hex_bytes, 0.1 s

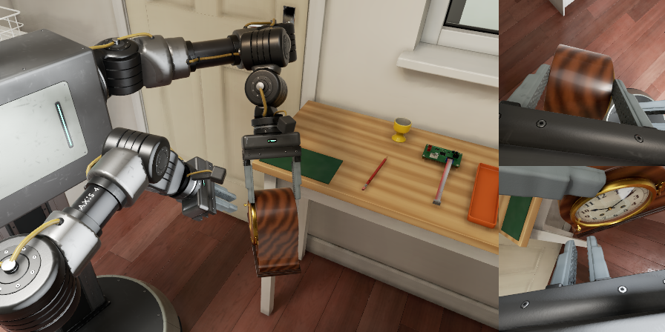R -42 596 629, 60 72 35, 11 35 -93, 15. L 48 550 602, 7 80 -59, -99 0 -12, 80. Camera 1496, 0 62 78, 100 0 0

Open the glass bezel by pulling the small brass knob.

80E7FD862800800800DD28008008008008008005DC
